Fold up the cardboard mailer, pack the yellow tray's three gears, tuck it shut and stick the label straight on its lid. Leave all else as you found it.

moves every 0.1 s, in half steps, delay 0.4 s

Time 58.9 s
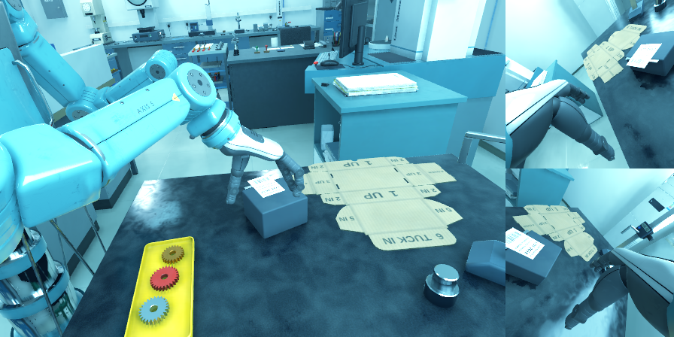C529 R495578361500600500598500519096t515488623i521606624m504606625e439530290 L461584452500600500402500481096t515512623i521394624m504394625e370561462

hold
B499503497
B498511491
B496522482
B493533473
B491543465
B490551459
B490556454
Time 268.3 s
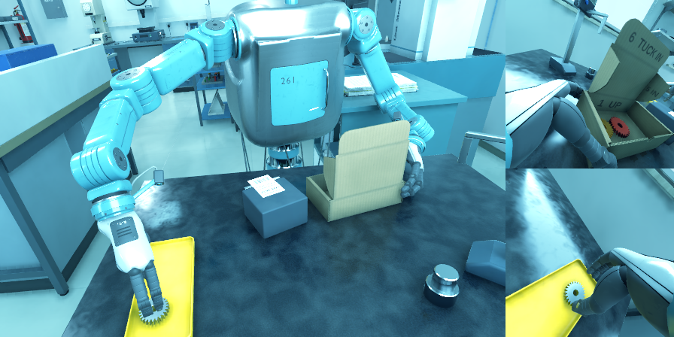C529 R445607335500600500545500411061t515509624i521585625m504585625e424544425 L576612419413540472470500595096t515521618i521384618m504386621e617592528

R500522500
hold
R499506502
hold
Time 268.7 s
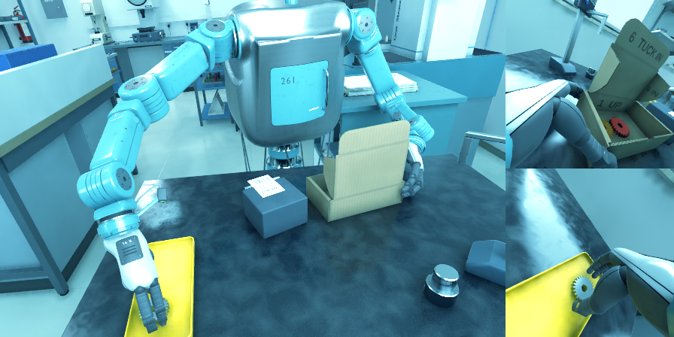C529 R444616335500600500545500411061t515509624i521585625m504585625e428549424 L576612419413540472470500595096t515521618i521384618m504387621e617592528

Rm500501501
Rt500505500i500495500m500495501
hold
Ri500495500m500495500
R499508502t500504500i500495500m500495500
Rt500504500i500495500m500495500
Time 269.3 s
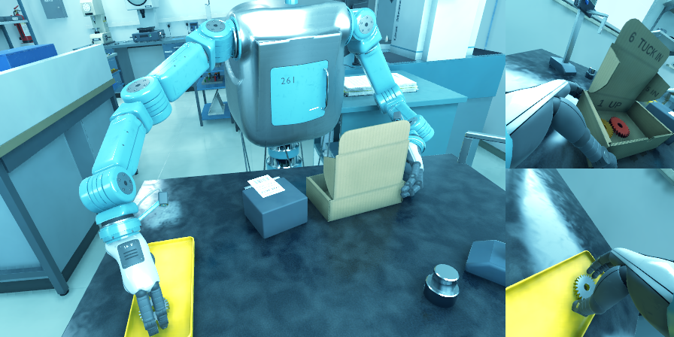C529 R444617335500600500545500411061t515509624i521585625m504585625e429550424 L576612419413540472470500595096t515521618i521384618m504387621e617592528

Rt500504500i500495500m500495500
Rt500504500i500495500m500495500
Rt500504500i500495500m500495500
Rt500505500i500495500m500499500
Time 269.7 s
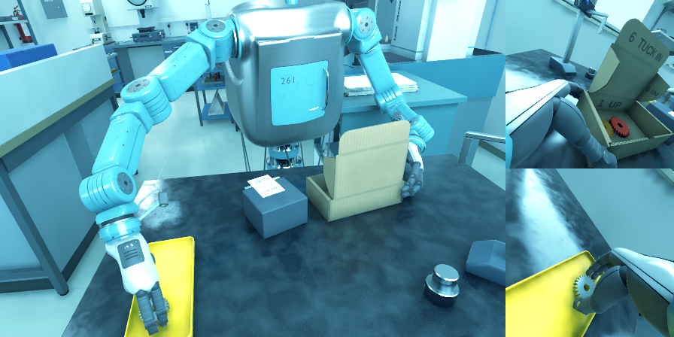C529 R444617335500600499545499411052t515513624i521580625m504581625e429550424 L576612419413540472470500595096t515521618i521384618m504386621e617592528

Rt501500500i500495500m500501500
Rt500501500i500499500m500499500
Rt501507499i500496499m500497499
Rt501513498i500492498m500495499
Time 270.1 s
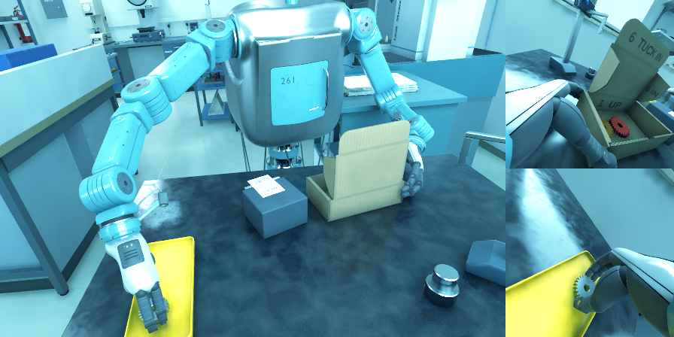C529 R444617335500600500545500411046t515514625i521575626m504576625e430550424 L576612419413540472470500595096t515521618i521384618m504387621e617592528

Rt501518497i500489498m500494499
hold
Rm500494499
Ri500489498
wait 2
R499496502
R499482502
R501458503e475472506
R505440507e464462509
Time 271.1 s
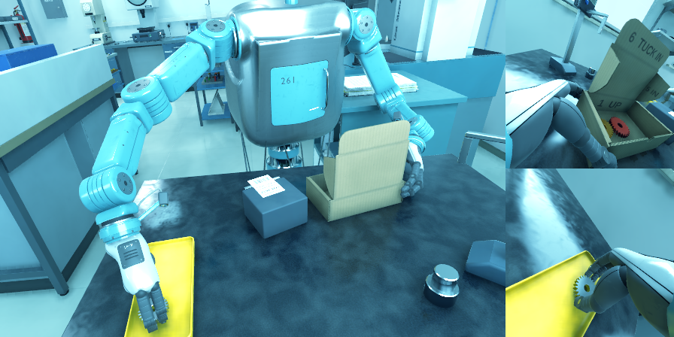C529 R444617335500600500545500411043t515516624i521573625m504575625e430550424 L576612419413540472470500595096t515521618i521384618m504387621e617592528

R525438527500492500500
R541450549500484500500
R530470539
R513488515501496498500
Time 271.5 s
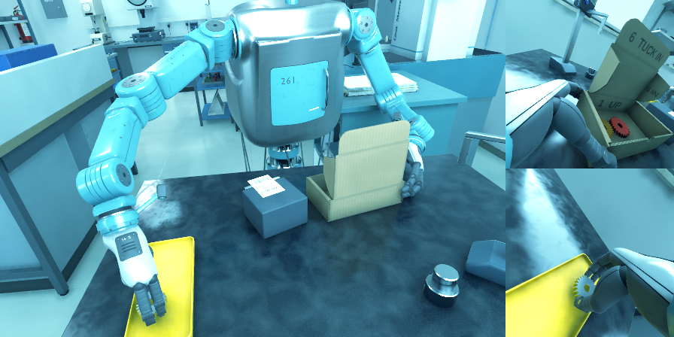C529 R444611335500600500545500411043t515516624i522573625m504575625e427547424 L576612419413540472470500595096t515521618i521384618m504387621e617592528

hold
Lt499497501i501502501m500502501
R504498506500498500500
R525484530500490500500
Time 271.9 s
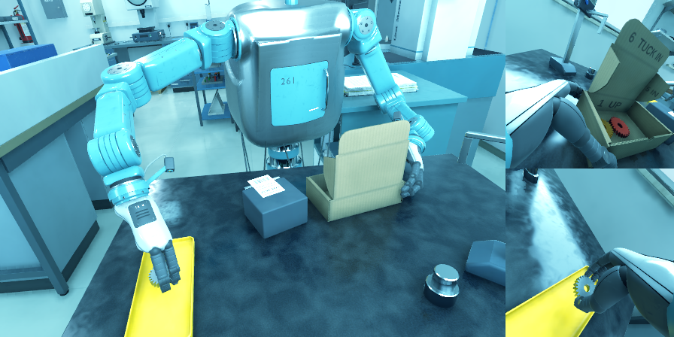C529 R450603342499600500551500414042t515516624i522573625m504575625e418541429 L576612419413540472470500595096t515521618i521384618m504387621e617592528

R548470557500482500500
R560462573500480500500
R560464578500480500500 Lt500499501
R560466578501480498500 Li500501501m500501501
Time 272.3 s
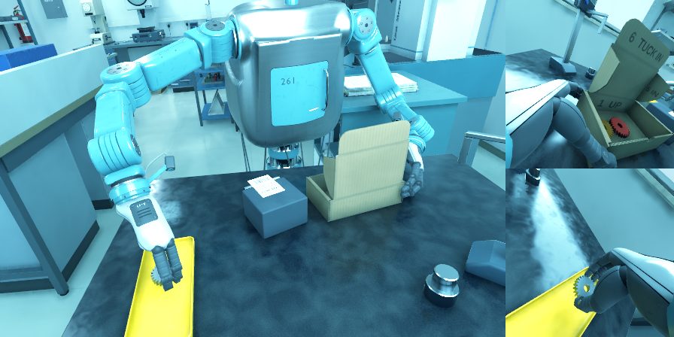C529 R451602343500600500553500415042t515516624i522573625m504575625e417541430 L576612419413540472470500595096t515521618i522384618m504387621e617592528

R560466578501480498500
R561468581500480500500 Lm500501500
R561470581502482501500 Lm500501500
R562474579503484499500 Lt501499500
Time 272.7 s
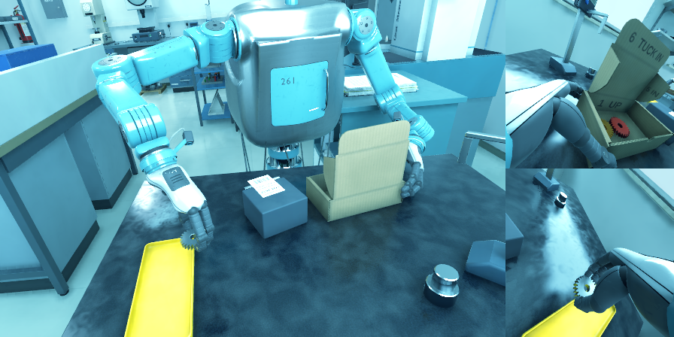C529 R462596357500600499563500422042t515516624i522573625m504575625e410537436 L576612419413540472470500595096t514521618i522384618m504386621e617592528

R562474579501484498500
R562476579501482498500e501488498 Lm499500500
R565478578502484501500t502517497i499490498m501494498e507494490
R567482577502486501500e512502484 Li500501500
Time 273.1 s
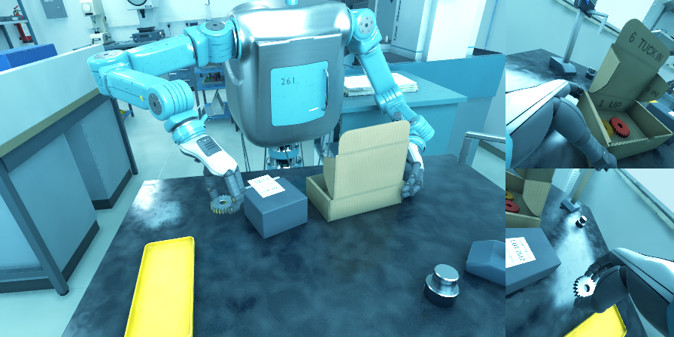C529 R477588376499600500574500433042t515516624i522573625m504575625e407534440 L576612419413540472470500595096t514522618i522383618m504386621e617592528

R570488576501486498500
R572490572501486498500 Lm501500500
R575494570500486500500 Li499502501
R582500564500486500500 Lm501501500
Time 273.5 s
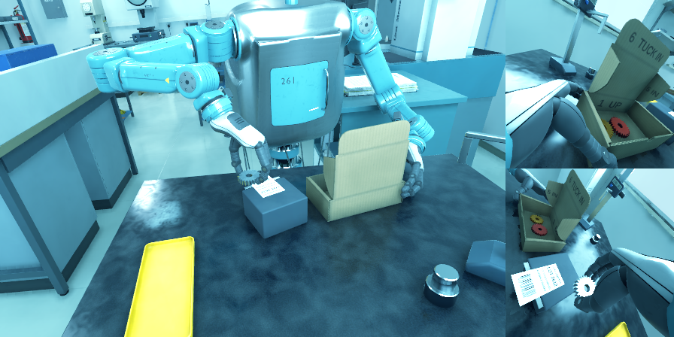C529 R491584392499600500582500442042t515516624i521573625m504575625e406533440 L576612419413540472470500595096t515522618i522383618m504386621e617592528

R586506557503488499500 L500500500t499498501
R589514550503490499500 Li500502501m500502500
R592520540500490500500e588530447
R593528527500492500500e594530452
